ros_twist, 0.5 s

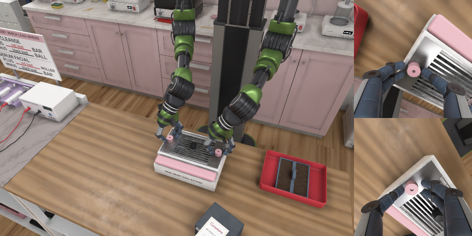R 538 -107 109, -2 0 -100, -83 56 2, 34, tips 0 -26 145, 12 25 147, -12 25 147. L 535 105 109, -2 1 -100, 47 -88 -2, 34, tips 0 27 145, 12 -25 147, -12 -25 146. Base. Camera 1162 241 887, -65 -32 -69, -40 91 -5

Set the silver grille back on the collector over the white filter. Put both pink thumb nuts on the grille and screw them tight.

right_twist: {linear: {x: 0.001, y: -0.001, z: 0.001}, angular: {x: 0.01, y: -0.02, z: 0.95}}
right_gripper: {position: 0.034}
right_thumb: {thumb_x: 0.000, thumb_y: 0.000, thumb_z: 0.000}
right_index: {index_x: 0.000, index_y: 0.000, index_z: 0.000}
right_middle: {middle_x: 0.000, middle_y: 0.000, middle_z: 0.000}
left_twist: {linear: {x: 0.001, y: 0.001, z: 0.002}, angular: {x: 0.00, y: 0.01, z: 0.96}}
left_gripper: {position: 0.034}
left_thumb: {thumb_x: 0.000, thumb_y: 0.000, thumb_z: 0.000}
left_index: {index_x: 0.000, index_y: 0.000, index_z: 0.000}
left_middle: {middle_x: 0.000, middle_y: 0.000, middle_z: 0.000}
cmd_vel: {linear: {x: 0.000, y: 0.000}, angular: {z: 0.000}}
